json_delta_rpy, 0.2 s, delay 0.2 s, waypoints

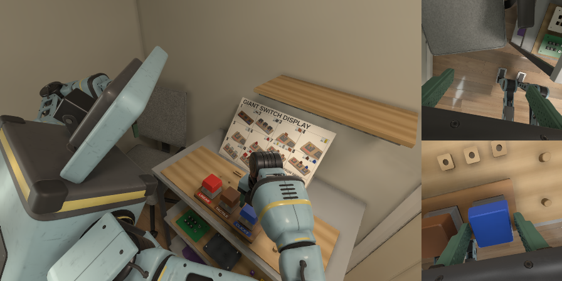R 444 -346 93, 0 -1 -100, 0 -100 1, 65. L 383 309 122, 0 0 -100, 0 -100 0, 110. Base. Camera 58 -479 658, 61 52 -60, 67 -74 5

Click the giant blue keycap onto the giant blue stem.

{"right": {"position": {"x": -8.1, "y": 0.1, "z": 59.7}, "grip": 0.96}, "left": {"position": {"x": 0.4, "y": 0.3, "z": 0.0}}, "base": {"forward": -0.5, "left": -0.2, "turn_left": 0.0}}
